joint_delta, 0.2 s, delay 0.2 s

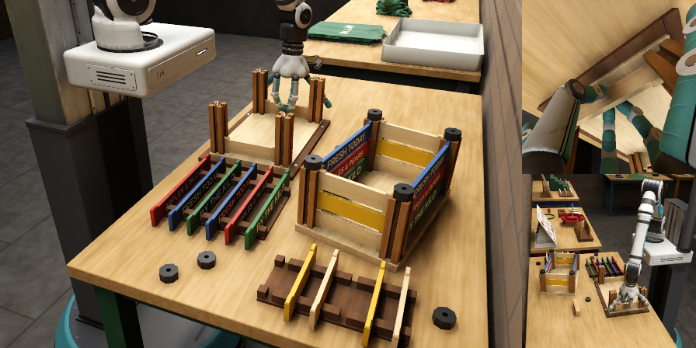R joints -55 37 117 -9 33 152, 326 337 50, 0 -15 -99, 1 -99 15, 19, tips 0 -18 147, 111 -36 131, 10 15 146, -10 14 146, -108 -35 132. Torso joints 723. Base. Camera 722 -842 558, -32 80 -51, 93 38 0

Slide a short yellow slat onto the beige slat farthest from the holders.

R499480505504515496501t500500500i501500499m500500500r499501500l497499498 B500500500
